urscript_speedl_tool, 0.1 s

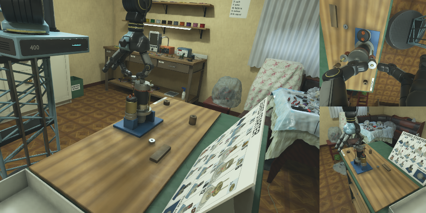R -87 204 792, 1 100 0, -91 1 42, 21, tips 0 -23 158, 30 124 157, 0 21 160, -30 125 157. Base. Camera 426, 4 38 92, 100 -10 0

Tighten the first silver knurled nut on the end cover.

speedl(in_tool([0.000, 0.000, 0.000, 0.00, 0.00, 0.00]), a=5)
rq_move(234)
set_thumb([0.000, 0.014, 0.000])
set_index([0.000, 0.000, 0.000])
set_middle([0.000, -0.010, 0.000])
set_ring([0.000, 0.000, 0.000])
set_base([0.000, 0.000, 0.00])
